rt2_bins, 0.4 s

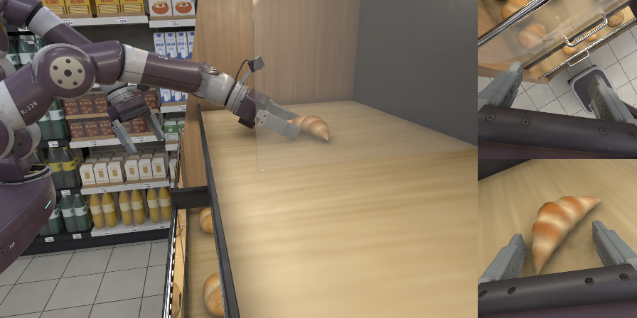R 736 -10 1318, 85 -27 -46, -31 -95 -1, 94. L 384 196 1248, 38 -21 -90, -66 -74 -10, 94. Camera 522 -685 1506, 12 93 -35, 99 -15 -4

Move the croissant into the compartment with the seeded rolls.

0 125 120 131 128 128 128 0 128 128 128 128 128 128 0
